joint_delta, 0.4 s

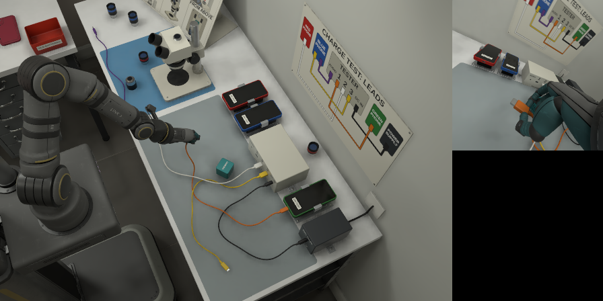R joints -58 33 -39 132 21 -13 39, 460 101 112, 14 20 -97, 89 -45 4, 5, tips 15 26 90, 15 50 92, 5 38 53. Torso joints 584. Base. Camera 260 -598 1300, 22 45 -87, 90 -43 0

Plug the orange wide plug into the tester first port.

R381557397501634551515495t501508496i501492496m500500500 B500500500
